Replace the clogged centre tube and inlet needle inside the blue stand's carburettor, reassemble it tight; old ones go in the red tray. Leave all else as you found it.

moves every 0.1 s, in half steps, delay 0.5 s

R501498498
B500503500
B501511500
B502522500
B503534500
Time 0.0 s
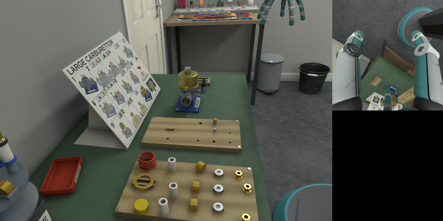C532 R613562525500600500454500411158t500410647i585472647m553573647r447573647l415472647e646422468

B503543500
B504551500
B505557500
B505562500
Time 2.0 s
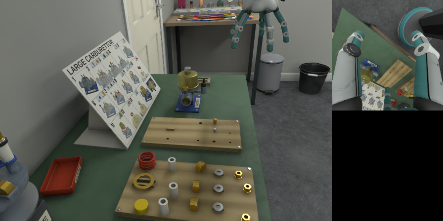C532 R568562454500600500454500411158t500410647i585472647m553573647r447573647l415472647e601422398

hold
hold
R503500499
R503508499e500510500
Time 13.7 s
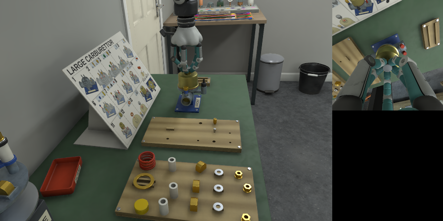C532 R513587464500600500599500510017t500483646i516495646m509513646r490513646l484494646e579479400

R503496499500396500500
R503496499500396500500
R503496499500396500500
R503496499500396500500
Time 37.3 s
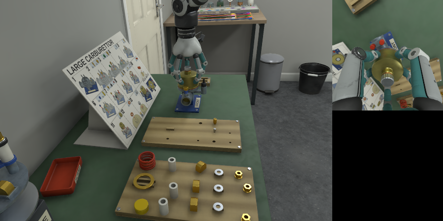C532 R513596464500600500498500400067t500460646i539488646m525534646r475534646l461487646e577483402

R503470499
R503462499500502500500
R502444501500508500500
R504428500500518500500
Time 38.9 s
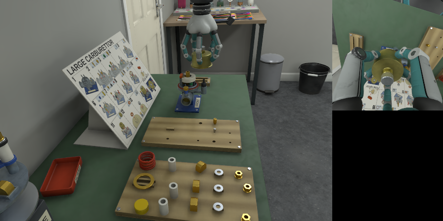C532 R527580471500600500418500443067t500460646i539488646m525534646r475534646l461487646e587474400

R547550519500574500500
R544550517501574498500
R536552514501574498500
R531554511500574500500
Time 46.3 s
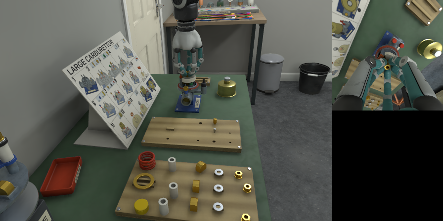C532 R513590464500600500585500448015t500485647i516495647m509512647r491513647l486495647e578481401

Rt500516492i482506488m489484488r512485488l521507487
Ri482505488l520505488
R503498499
R503498499500496500500
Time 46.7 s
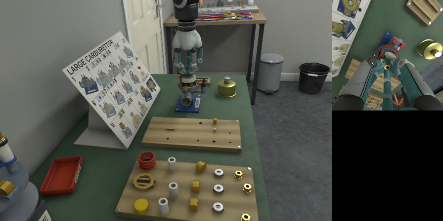C532 R513590464500600500586500449011t500486647i513495648m507510647r492511647l486496648e579481401

R503498499500488500500
R503498499500476500500
R503498499500464500500
R503498499500454500500
R503498499500450500500t500516490i480504486m489482486r516485486l522507485
R503498499500450500500t500518488i478504484m489479484r518484484l524509483
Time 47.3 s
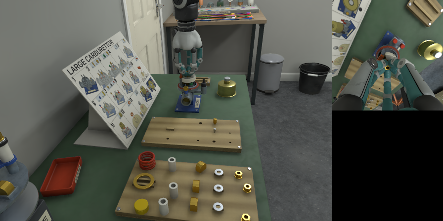C532 R513590464500600500587500450009t500488647i512496647m507510647r492510647l488497647e579481401

R503498499500450500500t500520487i476504483m489477482r520482482l525512481
R504498498500454500500i476502484m490476483
R503498499500472500500i476501484m491476483r520483482l523515482
R503498499500490500500i475499484m493475484r520484483l521517483
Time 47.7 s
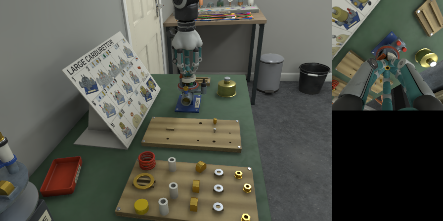C532 R513590464500600500596500474009t500488647i512497647m505511647r490508647l488495647e579481401

hold
Rt499519488i474498484m494474484r521485483l520519483
R503498499500498500500
R503498499500488500500t499520487i474496483m495473482l520521482
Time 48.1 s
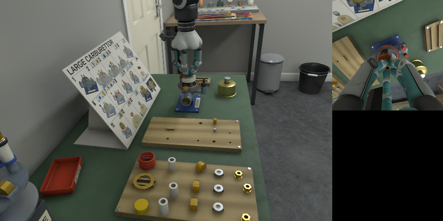C532 R513590464500600500599500510008t500488647i512500646m503512646r491508646l490493646e578481401

R503498499500478500500
R503498499500474500500t499519487i473495483m496472482r522486483l519522482
R503498499500474500500t499519488m497472483l518523482
R503498499500472500500
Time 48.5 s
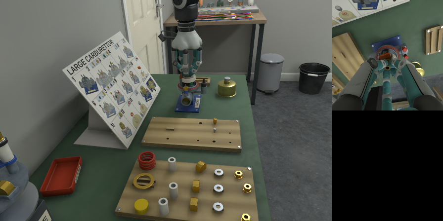C532 R513590464500600500599500515008t500488647i512500646m502512646r491507646l490493647e578481401

R503498499500474500500t499519488i473494483m498471482r523486483l518524482
R503498499500484500500
hold
Rt499519488i481516484m482481483r509480486l522494487
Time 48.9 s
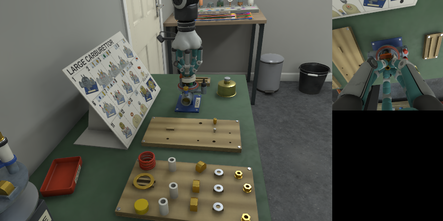C532 R513590464500600500596500530008t500488647i512499646m502512646r491507646l490493647e578481401

R500496507502500501500m477490486r500477486l517491491
Rt500513492i485512489m484490490r502483490l510498494
R499494509t500504498i494504497m494497497r500494498l504499498
R499492509t500499500i499500499m500500499r499500500l500501499
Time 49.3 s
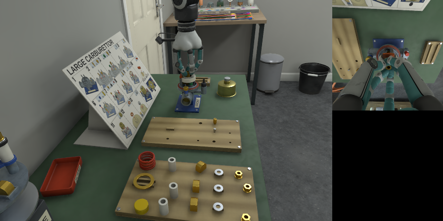C532 R513591463500600499590500543012t500489646i507488645m517501645r504513644l495510641e578481401

R499490509i499500499m500500499r499500500l499501499
R500488507t500500499m500500499r498500500
R501488505t500498499i501503499m500505501r492501502l496495502
R502490504t500495499i505505499m500509501r489505503l490491504
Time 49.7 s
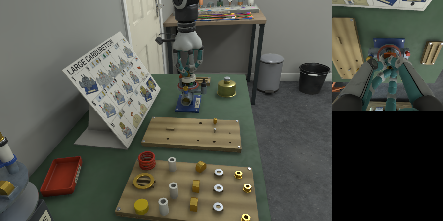C532 R513591462500600499590500544014t500490646i509488646m518498644r509513642l498510639e578481401

Rt500492500i508504500m499514502r484506504l486491505
Rt500489500i511502500m500516502r484507503l486487504
Rt500489500i512500500m500516501r485507501l486489502
Rt500492500i509500500r490505501l490491501
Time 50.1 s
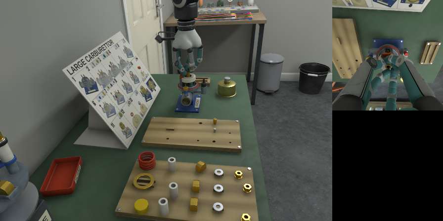C532 R513589464500600499590500544017t500486647i512486647m519499644r509514642l494510640e579480401

Ri505501500r494503501
Rt500503500i499502500m498499500r499498500l501499501
R503500499500506500500t500507500i494503500m496495500r502496500l506502500
R503502499500514500500t500505500i491503500m494493500r503496500l509503500
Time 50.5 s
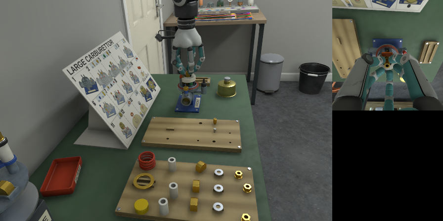C532 R513588464500600500590500543030t500476647i522490646m517515646r491520646l480497646e579480401

R501502498500524500500t500505500i496501500m497497500r503496500l505501500
R501502498500536500500t500505500i495501500m497497500r503496500l504501500
R503500499500550500500i497501500r503496500
R503500499500560500500t500504498i493502497m496494497r504495497l507502497
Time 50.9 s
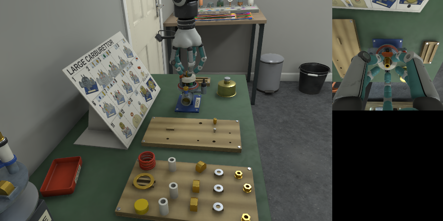C532 R513588464500600500590500543039t500473647i527491646m516522646r484522646l474492647e579480401

R503500499502566501500t500501500i499500500m500499500r501499500l501500500
R503500499502570501500i500500501m500500501r500500501
R501498498500572500500
R501498498500566500500
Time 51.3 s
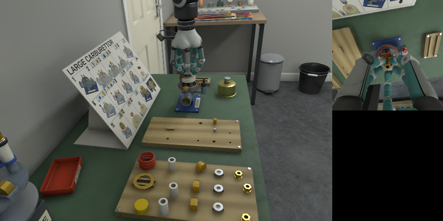C532 R513589464500600500598500521026t500480647i520493647m512517646r487518647l480494647e579480401

R503500499500540500500
R503498499500514500500
hold
hold
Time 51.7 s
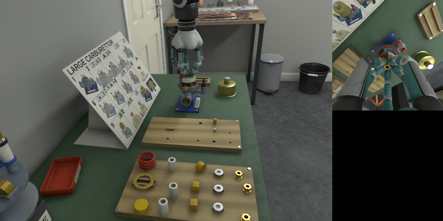C532 R513590464500600500596500471022t500481647i518494647m511515646r489516647l483494646e579480401

R503500499t500502500i498501500m499498500r501498500l501501500
R503502499t500505500i494502500m497496500r503495500l504502500
Rt500505500m497495500
Rt500505500i494502499m496495500r504495499l505501500
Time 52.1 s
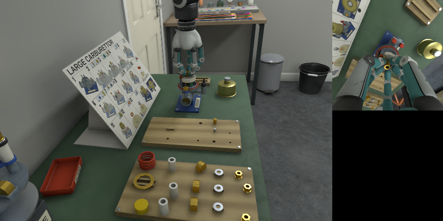C532 R513590464500600500585500447022t500481647i518494647m511515647r489516647l482494646e579480401

R503498499500498500500t500500499i494502499m496495499r504495499l505501500
R503500499t500502499i498501499m498498499r501499499l501500499
Rt500507496i492503495m495493495r505493495l507502495
Rt500512494i485505490m491488491r509488491l514505491
R501500498500498500500t500514492i481506487m489485487r511485488l518506488
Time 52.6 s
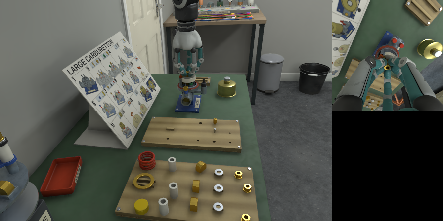C532 R513590464500600500585500448014t500485647i514495647m509512647r491512647l485495647e579481401

R501498498i482505488m489485488l518505489
Rm489486489
R503498499499498502500r511486489l517505490
R503498499499488502500
